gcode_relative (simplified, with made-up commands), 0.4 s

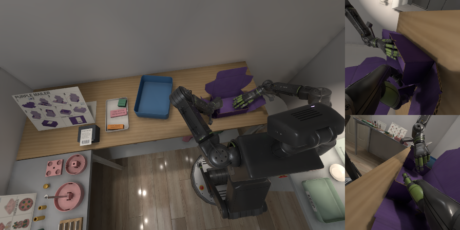R 437 -172 6, -22 16 -96, 0 99 16, 0, tips 55 104 74, 22 116 120, 4 122 122, -14 118 118, -37 118 91. L 481 52 48, 65 2 -76, -2 100 0, 26, tips 15 -24 124, 24 -67 126, 6 -64 125, -10 -41 59, -21 -40 53. Base. Camera -62 403 1130, 41 -3 -91, -14 -99 -3

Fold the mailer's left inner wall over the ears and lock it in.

T2 G91 G1 X0.0 Y0.0 Z0.0 A0.0 B0.0 C0.0 S42.3
T2 M100 (thumb) 0.1 -3.5 0.1
T2 M100 (index) 0.3 -1.4 0.1
T2 M100 (middle) 0.2 -2.8 0.1
T2 M100 (ring) 0.2 1.4 5.5
T2 M100 (little) 0.0 -0.1 4.5
